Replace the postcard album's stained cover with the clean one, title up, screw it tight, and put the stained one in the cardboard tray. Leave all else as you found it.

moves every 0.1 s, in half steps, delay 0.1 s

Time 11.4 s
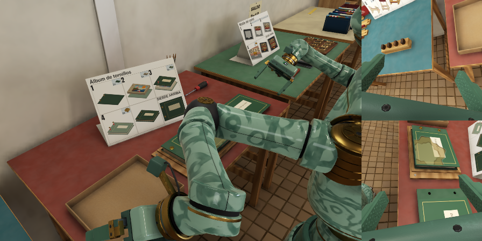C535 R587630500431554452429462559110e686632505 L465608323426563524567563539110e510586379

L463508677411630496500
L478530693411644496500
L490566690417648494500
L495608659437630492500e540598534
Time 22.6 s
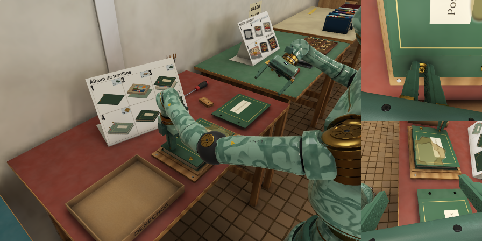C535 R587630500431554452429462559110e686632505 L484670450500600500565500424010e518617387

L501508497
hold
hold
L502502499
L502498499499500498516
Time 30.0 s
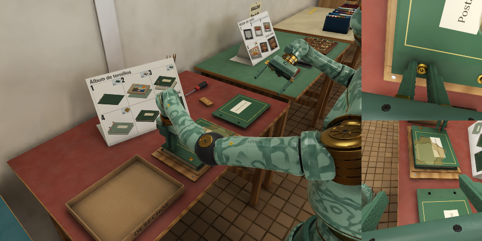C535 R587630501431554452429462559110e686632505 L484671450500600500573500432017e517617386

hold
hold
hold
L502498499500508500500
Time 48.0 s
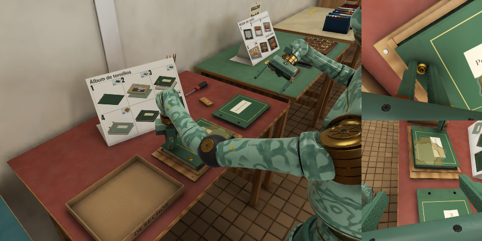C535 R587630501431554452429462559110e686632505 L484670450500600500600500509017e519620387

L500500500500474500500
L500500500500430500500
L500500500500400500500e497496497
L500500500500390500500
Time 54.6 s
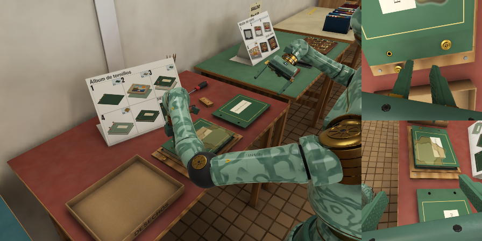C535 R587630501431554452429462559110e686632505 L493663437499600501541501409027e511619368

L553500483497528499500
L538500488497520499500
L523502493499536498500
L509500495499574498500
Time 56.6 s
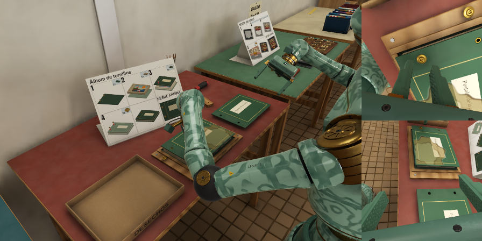C535 R587630501431554452429462560110e686632505 L503663434500600500483500598027e515629365

L500498500500610500500e500500500
L502500499500610500500e497496497
L499500498500610500500
L499498498502610499500e499500498
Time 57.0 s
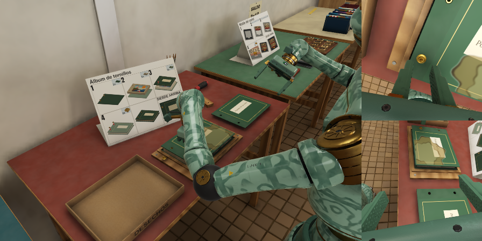C535 R587630501431554452429462559110e686632505 L503663434500600499560500580027e514628365

L500498500502610499500e499496496
L500498500500612500500e499498498
L502500499500610500500
L502500499500610500500
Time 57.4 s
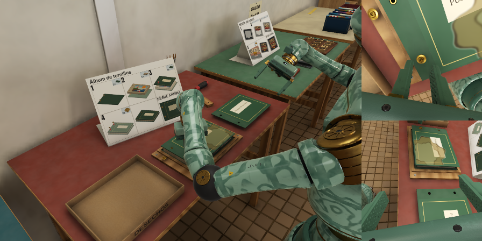C535 R587630501431554452429462559110e686632505 L503663434500600500599500510027e515628365

L502500499500586500500
L500500500500542500500
hold
hold
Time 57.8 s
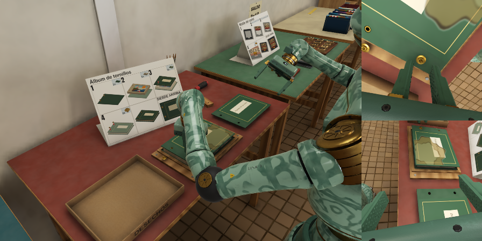C535 R587630501431554452429462559110e686632505 L503663434500600500592500462027e516631366

hold
L499506498500500500488
L499514498
L501524497
L500530500
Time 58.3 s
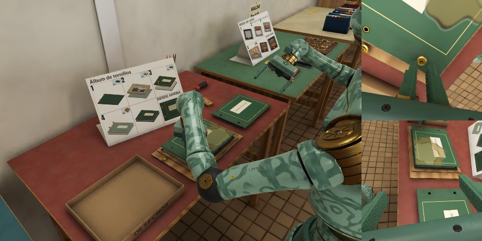C535 R587630501431554452429462559110e686632505 L503665434500600499592500462015e517632366

L500526500
L499520498
L502512499
L502506499
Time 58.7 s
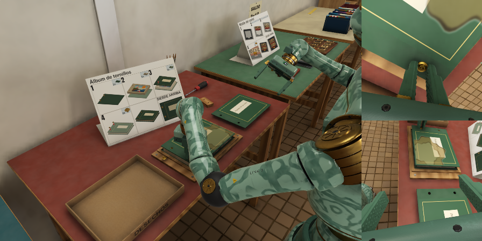C535 R587630501431554452429462559110e686632505 L503671434500600499593499462015e519636366

hold
hold
L500500500500500500485
hold
hold
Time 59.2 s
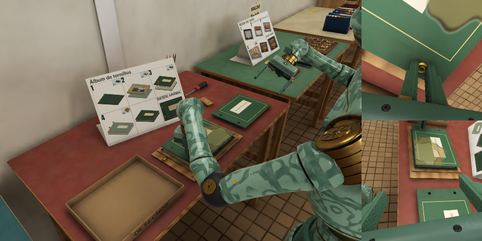C535 R587630501431554452429462559110e686632505 L503671434500600500593500462010e520637366

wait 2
L502506499
L502510499
L502516499
L502522499500492500500
L502524499500454500500e510514499
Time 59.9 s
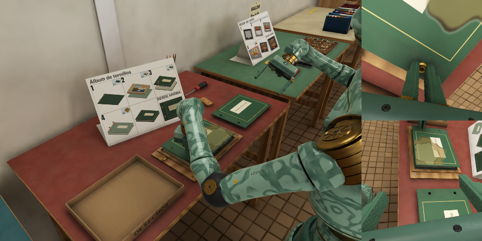C535 R587630500431554452429462559110e686632505 L503671434500600500593500462010e520637366

L502524499499412498500e505508494
L502524499499390498500e498500492
L502524499499386498500e496498493
L500524500499386498500e498498492
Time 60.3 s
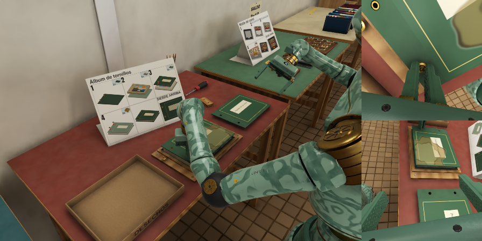C535 R587630500431554452429462559110e686632505 L503671434499600500599501514010e519636366

L500524500499386498500e498498492
L500524500499386498500e496498493
L500524500499386498500e496498493
L500524500499384498500e498498494
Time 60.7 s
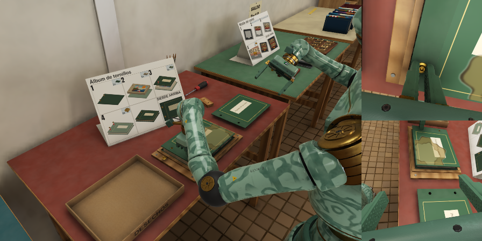C535 R587630500431554452429462559110e686632505 L503671434499600501556500583010e517633364

L500524500499384498500e498498494
L502524499499386498500e496498495
L502524499499386498500e496498495
L502524499499386498500e499498496
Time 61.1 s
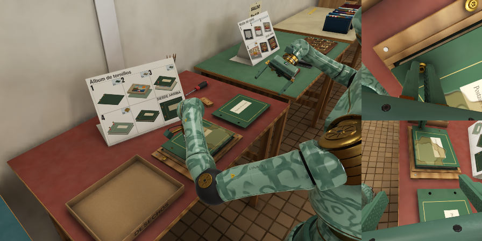C535 R587630500431554452429462559110e686632505 L503671434499600501475499597010e515630363

L501524497499386498500e499498496
L501524497499386498500e499498496
L501524497499386496500e497498497
L501524497499386496500e497498497
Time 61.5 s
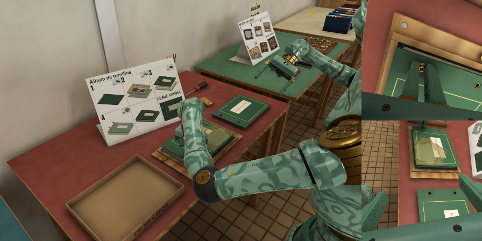C535 R587630500431554452429462559110e686632505 L503671434499600501412499547010e514627363

L502524499499386498500
L502524499499386498500
L501524497499386498500
L501524497499386498500
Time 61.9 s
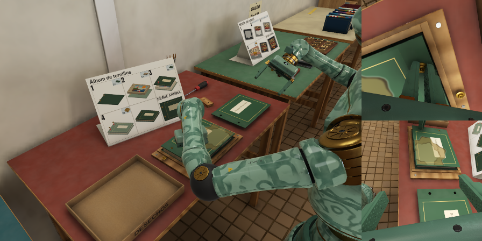C535 R587630500431554452429462559110e686632505 L503671434499600501406499465010e512624362

L503524497499386498500
L504524499499386496500e501502497
L504524499499386496500e502504499
L504524499499386498500
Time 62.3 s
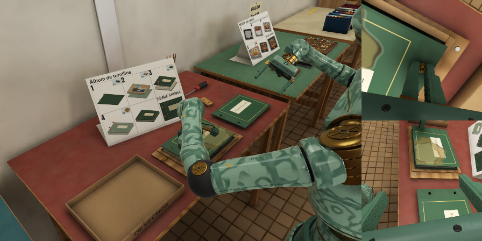C535 R587630500431554452429462559110e686632505 L503671434499600500463500407010e510621362

L504522499499392498500
L504516499499432498500
L504510499499474498500
L504508499
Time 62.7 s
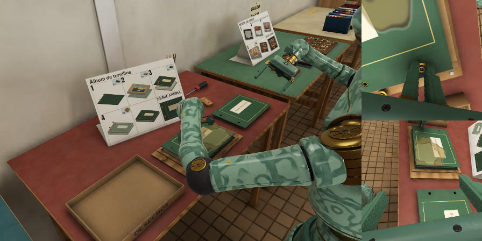C535 R587630500431554452429462559110e686632505 L503671434499600500532500405010e509618362

hold
hold
L504502499
L504498499499500498516
L502496499
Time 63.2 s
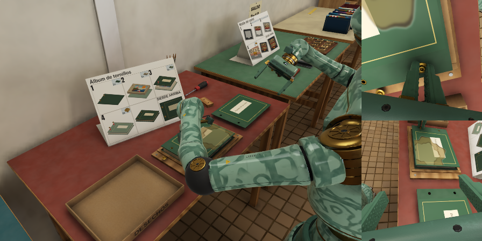C535 R587630501431554452429462559110e686632505 L503671434499600500534500406010e509618362

hold
hold
hold
L502502499
L502504499500508500500
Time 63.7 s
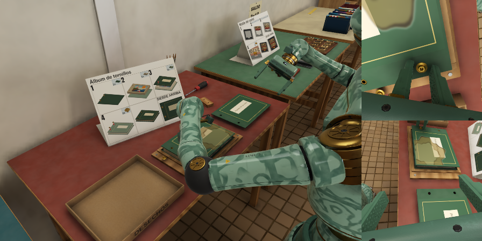C535 R587630501431554452429462559110e686632505 L503670434500600500534500406026e509617362

L500504500500546500500
L500502500500588500500
L501500497502608499500
L501500497502614499500e508522500
